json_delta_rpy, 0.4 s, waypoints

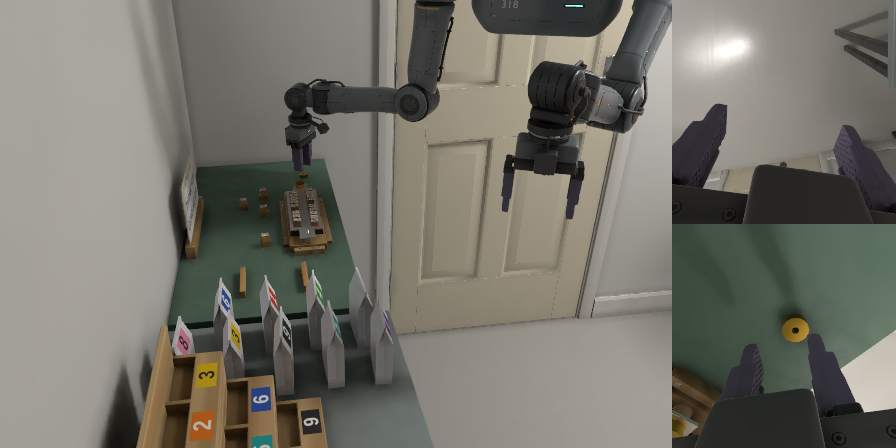R -33 -633 49, 0 0 -100, -99 17 0, 40. L 565 29 291, 0 0 -100, 0 -100 0, 94. Base. Camera 1543 -15 773, -83 -27 -48, -30 95 -2

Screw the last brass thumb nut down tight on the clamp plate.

{"right": {"position": {"x": -5.5, "y": -1.9, "z": 2.6}, "rotation": {"roll": 0.0, "pitch": 0.0, "yaw": 19.8}}, "left": {"position": {"x": 0.1, "y": 0.0, "z": 0.1}}, "base": {"forward": 0.1, "left": 0.1, "turn_left": 0.0}}
